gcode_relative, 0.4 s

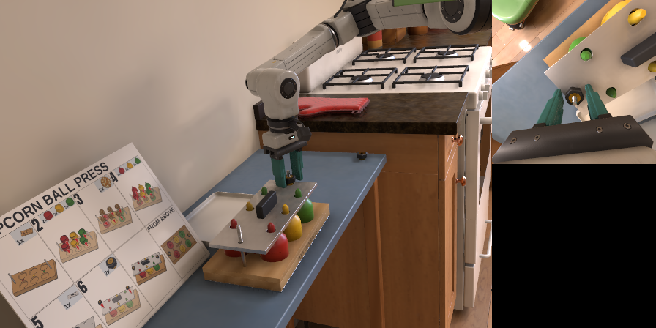R 735 -16 104, 1 0 -100, 54 84 0, 43. Base. Camera 388 1077 598, 36 -86 -36, -93 -33 -14

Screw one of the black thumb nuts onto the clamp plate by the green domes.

G91 G1 X0.3 Y-0.1 Z-0.7 A-0.1 B0.0 C44.0 S2.9
